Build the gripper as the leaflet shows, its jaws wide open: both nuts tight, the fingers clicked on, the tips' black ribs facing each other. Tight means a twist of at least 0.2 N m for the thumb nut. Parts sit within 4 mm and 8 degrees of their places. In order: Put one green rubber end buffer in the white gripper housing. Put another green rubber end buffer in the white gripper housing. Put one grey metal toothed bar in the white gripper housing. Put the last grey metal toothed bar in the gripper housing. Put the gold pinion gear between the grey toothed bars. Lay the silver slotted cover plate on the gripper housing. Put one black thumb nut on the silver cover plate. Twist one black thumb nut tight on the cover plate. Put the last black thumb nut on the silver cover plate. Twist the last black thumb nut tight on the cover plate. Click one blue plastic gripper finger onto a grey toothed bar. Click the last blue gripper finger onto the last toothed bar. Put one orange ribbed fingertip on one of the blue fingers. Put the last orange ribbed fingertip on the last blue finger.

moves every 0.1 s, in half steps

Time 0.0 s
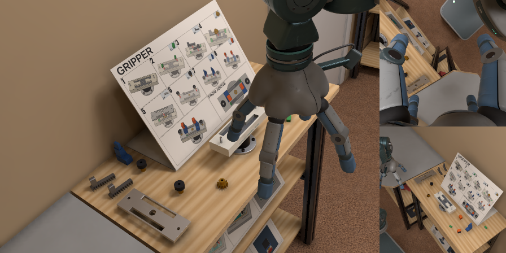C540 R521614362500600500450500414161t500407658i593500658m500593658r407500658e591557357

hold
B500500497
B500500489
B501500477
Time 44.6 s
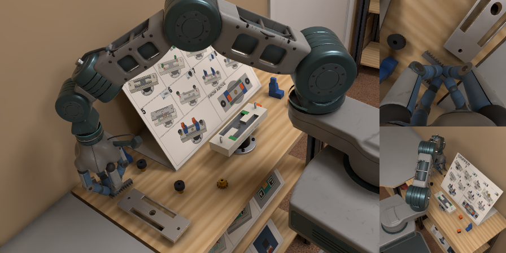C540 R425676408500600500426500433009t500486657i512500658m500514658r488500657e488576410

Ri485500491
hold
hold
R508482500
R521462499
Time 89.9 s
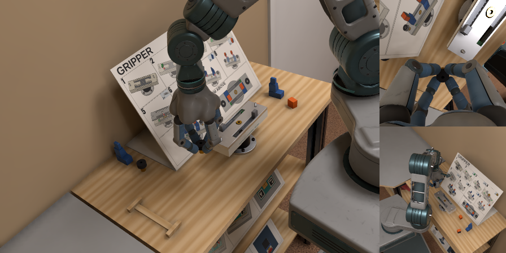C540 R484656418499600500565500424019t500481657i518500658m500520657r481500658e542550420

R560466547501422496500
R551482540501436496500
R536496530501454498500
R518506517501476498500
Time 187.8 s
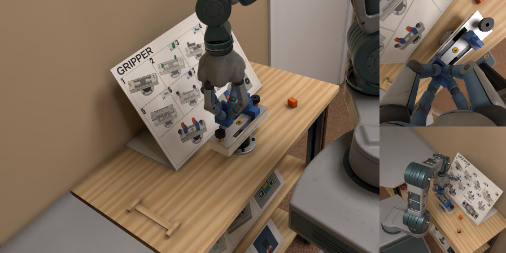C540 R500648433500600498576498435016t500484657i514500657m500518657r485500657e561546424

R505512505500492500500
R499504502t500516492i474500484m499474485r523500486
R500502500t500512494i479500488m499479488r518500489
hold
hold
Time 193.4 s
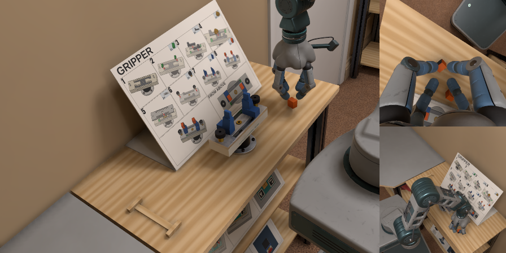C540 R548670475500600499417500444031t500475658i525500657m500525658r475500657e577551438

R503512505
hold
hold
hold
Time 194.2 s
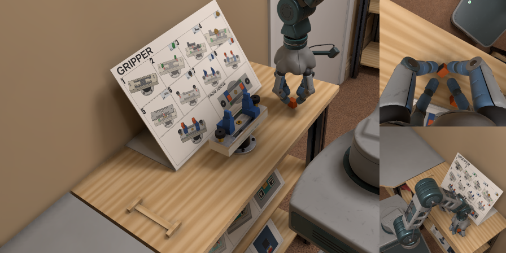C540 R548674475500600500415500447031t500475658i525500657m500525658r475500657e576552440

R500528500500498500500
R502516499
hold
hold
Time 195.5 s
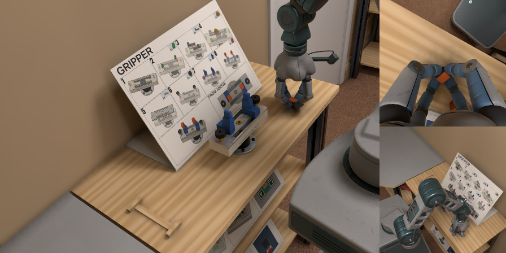C540 R548678475500600500416500446013t500484657i518500657m500516658r482500657e574554443

Rt500512493i481500490m500481489r519500490
Rt500511494i482500491
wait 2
R496478493
R491454481500498500500
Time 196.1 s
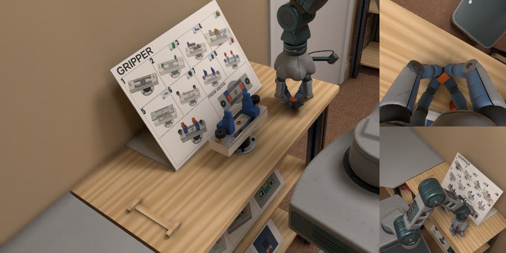C540 R548677475500600500416500446012t500485657i518500657m500516657r482500657e574553441

R481430456500494500500
R470418434500492500500
R457412420500490500500
R448414416498490499500
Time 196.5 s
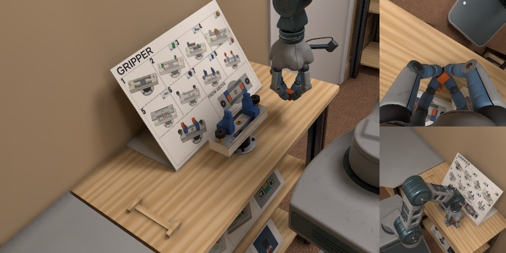C540 R543663465499600501418500443012t500485657i518500657m500516657r482500657e581546427

R437418415499488498500
R429424417499486498500
R416434420498484499500
R404446425498482499500
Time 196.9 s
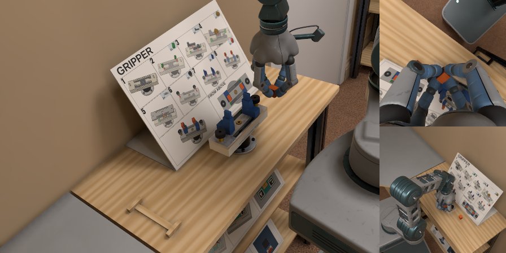C540 R527644445500600501425501434012t500485657i518500657m500516657r482500657e585544420

R391462434496480501500
R386478445496480501500
R404496464496484501500
R426510481498488501500
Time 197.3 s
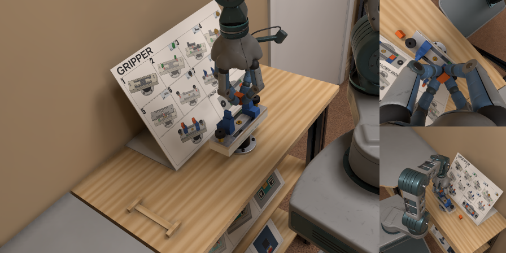C540 R506639434500600499434499425012t500485657i518500657m500516657r482500657e571544423

R461512492499492502500
R486510498
hold
hold
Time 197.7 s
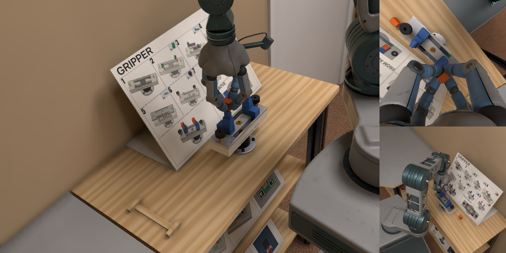C540 R501641433499600499437499423012t500485657i518500657m500516657r482500657e565545424

hold
R500506500
R500510500498500501500
R500512500
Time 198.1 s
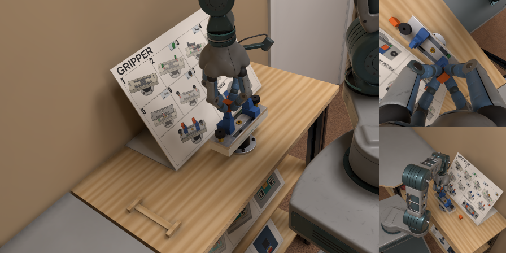C540 R500642433499600498437498423012t500485657i518500657m500516657r482500657e565545424

R499510502
R500506500
hold
hold
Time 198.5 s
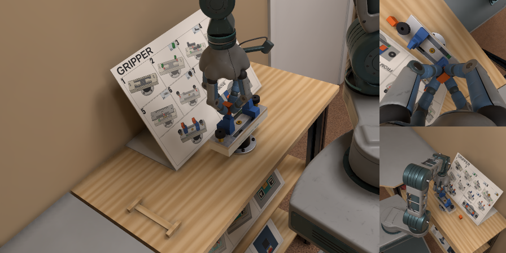C540 R500644433499600498437497423012t500485657i518500657m500516657r482500657e564545424

R500500500
hold
R500504500
R500512500
R500516500
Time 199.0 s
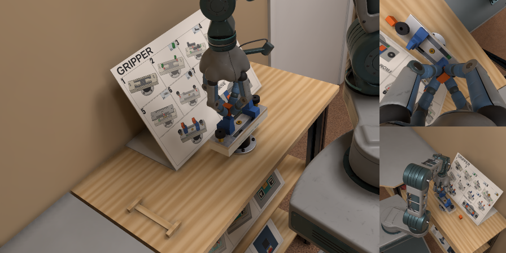C540 R500645433499600498437497423012t500485657i518500657m500516657r482500657e564545424

R500518500
R500514500
hold
hold
hold
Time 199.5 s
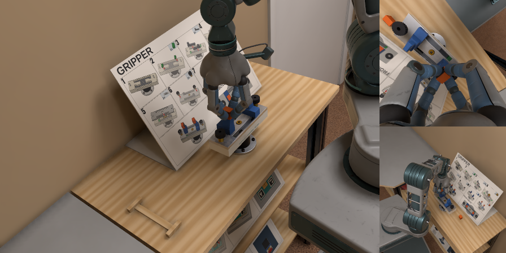C540 R500648433499600498437497423012t500485657i518500657m500516657r482500657e562545424

Rt500505498i491500496m500490495r509500496
Rt500501500i499500500m500499500r501500500
Rt500498500i502500500m500502500r498500500
Rt500496500i504500500m500504500r496500500
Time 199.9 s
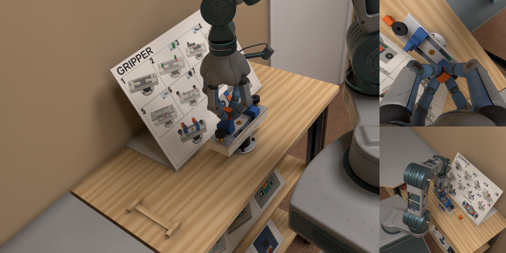C540 R500648433499600498437497423016t500483657i520500658m500518658r480500658e562545424

Rt500493499i506500499m500507499r494500499
Rt500493500i506500500m500507500r494500500
Ri503500500m500505500r497500500
Rm500502500
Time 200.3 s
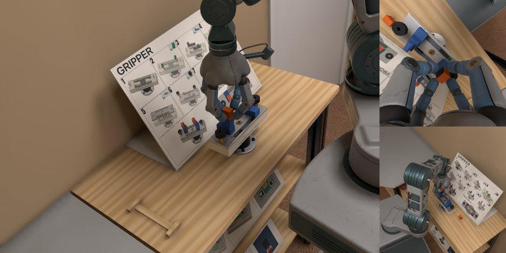C540 R500648433499600498437497423030t500475657i525500657m500525657r475500657e562545424

Ri499500500
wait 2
R500482500
R498466506
R501464519502502499500
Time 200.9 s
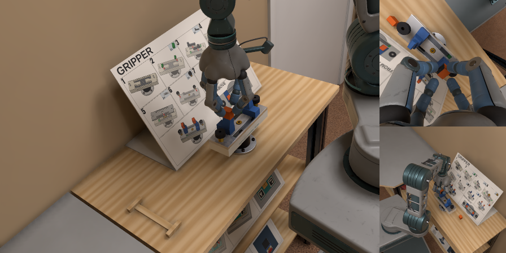C540 R500643434499600498437498423030t500475657i524500657m500525657r475500657e564545424

R501474535502504499500
R502482546502504499500
R504486557502504499500
R509496575501508498500
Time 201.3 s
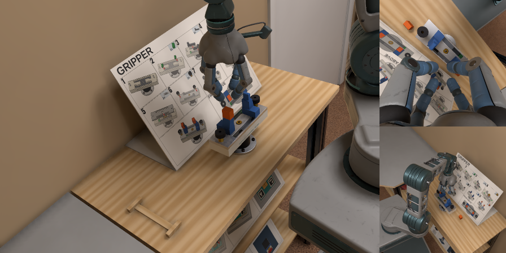C540 R501639445499600500434499425030t500475657i524500657m500525657r475500657e565545425

R514506595501510498500i501500500
R524528604502512501500e491518533
R534548600502514501500
R547570583502516501500
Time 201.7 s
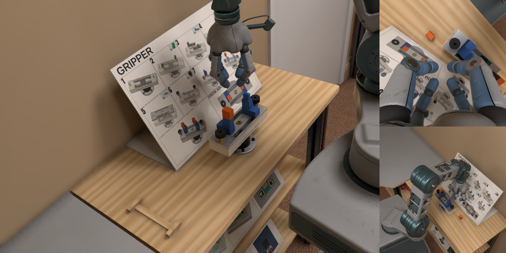C540 R507646465500600499427500431030t500475657i525500657m500525657r475500657e562548432

R551586565500516500500
R558596540499516498500
R558594522497516495500
R548578506497514495500
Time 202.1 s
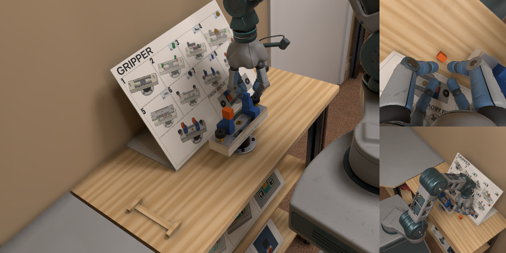C540 R519666473503600497420500440030t500475657i525500657m500525657r475500657e560553440

R533558498499510496500
R518530496501506498500
R507510498500502500500
hold
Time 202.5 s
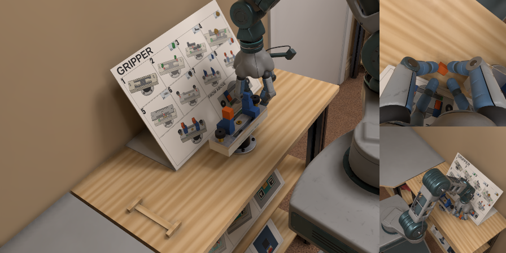C540 R522671473504600496418501443030t500475657i525500657m500525657r475500657e559555443

hold
hold
R498514499500498500500
R500528500500494500500
R500534500
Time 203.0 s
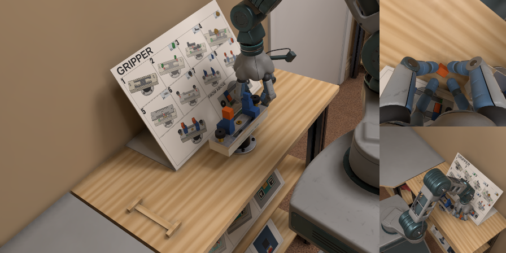C540 R522674473504600496419501441030t500475657i525500657m500525657r475500657e557556444

R500528500
R500516500
hold
hold
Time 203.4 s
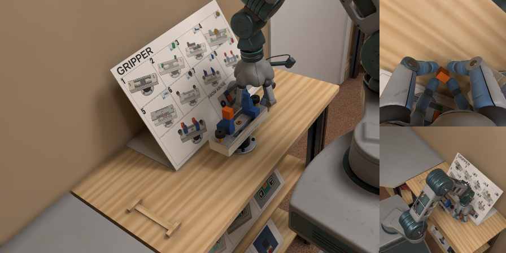C540 R522678473504600496419501441030t500475657i525500657m500525657r475500657e555558445

Rt500504500i495500500m500495500r504500500
hold
Rt500504500m500495500r504500500
Rt500504500i495500500m500495500r504500500
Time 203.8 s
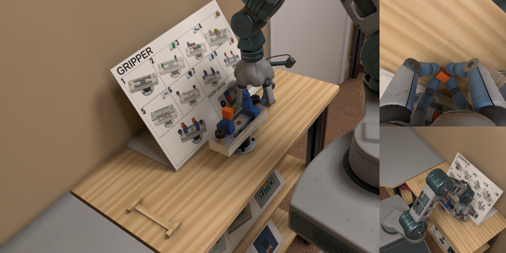C540 R522678473504600496419501441022t500479657i521500657m500520658r479500657e555558445

Rt500504500i495500500m500495500r504500500
Rt500499500m500499500r504500500
Rt500499500i495500500m500500499r504500500
Ri499500500r505500500
Rt500505498i496500498m500493497r504500498
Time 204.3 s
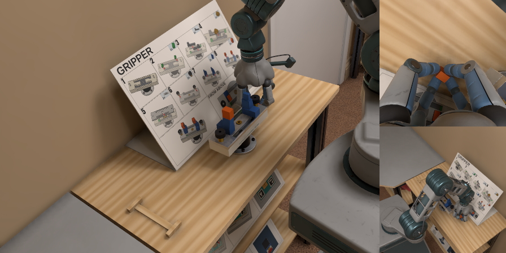C540 R522678473504600496419501441022t500479658i517500658m500520658r483500658e555558445

Rt500509496i489500494m500486494r510500494
Rt500512495i484500491m500482492r515500491
hold
Rm500483492
Ri485500492m500483491
Rt500510495m500482491r515500492
Ri484500491
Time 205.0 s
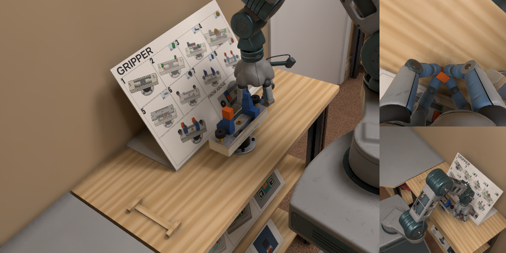C540 R522678473504600496419501441017t500482657i516500657m500518657r484500657e555558445

hold
Rt500511495m500481490
R498490499500494500500i483500491r516500491
R495470503500486500500
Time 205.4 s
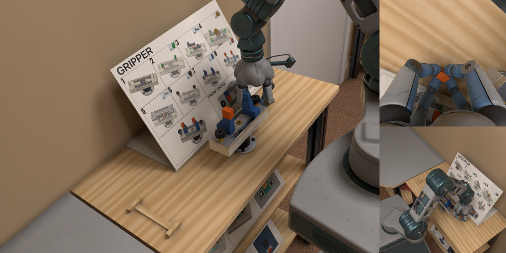C540 R522678473504600496420501440017t500482657i516500657m500517657r484500657e555557445

R489450503501468502500
R482432504503446505500
R480422499502428507500
R478418490503418505500
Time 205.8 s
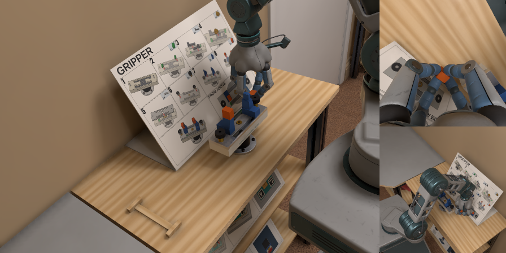C540 R519664473501600499446500416017t500482657i515500657m500517657r484500657e561552440

R479418478501414502500
R481420468499414502500
R485426457500414500500
R488434445501414496500
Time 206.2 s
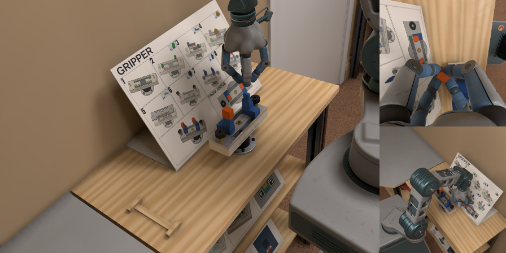C540 R515649468500600500498500400017t500482657i515500657m500517657r484500657e568548432

R489448433502414494500
R492464428502418492500
R497482433502428492500
R498500446500444494500m500480489r515500492
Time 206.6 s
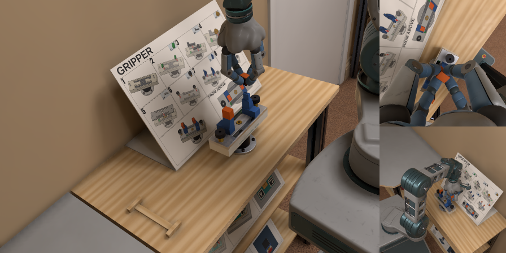C540 R513639453503600503560501420017t500482657i515500657m500517657r484500657e572545425

R497510466499464498500
R500510485
R501506498
hold
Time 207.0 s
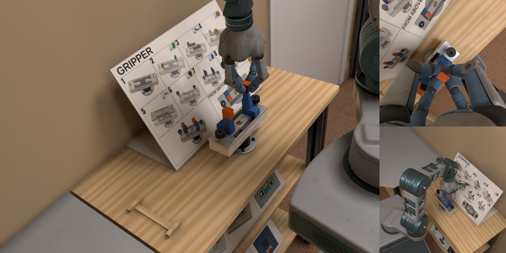C540 R513641448504600504572500431017t500482657i515500657m500517657r484500657e572545424

hold
R500500500
hold
hold
R500504500499500498500
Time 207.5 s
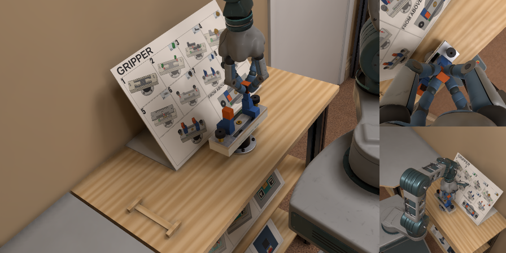C540 R513641449504600503572499431017t500482657i515500657m500517657r484500657e572545424

R500510500
R498512499
R498512499
hold
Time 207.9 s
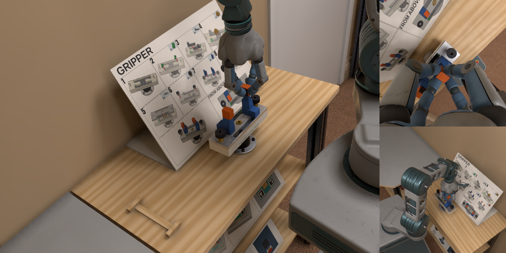C540 R513644449505600503572498431017t500482657i515500657m500517657r484500657e570545425

hold
hold
R500508500
R500516500
